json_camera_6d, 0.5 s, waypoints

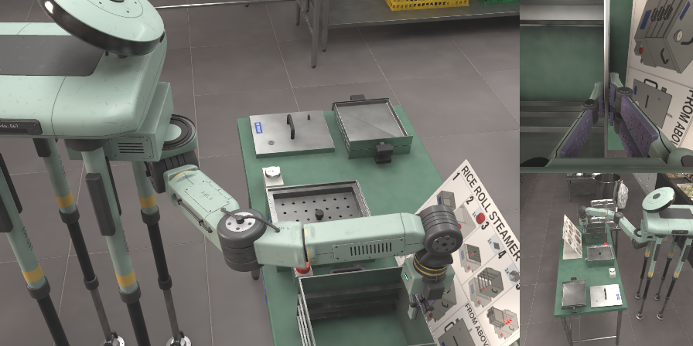R 327 289 1198, 1 76 65, 99 -9 9, 4. Base. Camera 1125, -1 -76 -65
{"arm": {"position": [0.327, 0.289, 1.198], "rotation": [-0.131, -0.647, 0.751, 0.991, -0.093, 0.092], "gripper": 0.004}, "base": [0.000, 0.000, 0.000]}

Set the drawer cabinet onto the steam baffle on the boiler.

{"arm": {"position": [0.327, 0.221, 1.179], "rotation": [-0.186, -0.644, 0.742, 0.983, -0.124, 0.139], "gripper": 0.000}, "base": [0.000, 0.000, 0.000]}
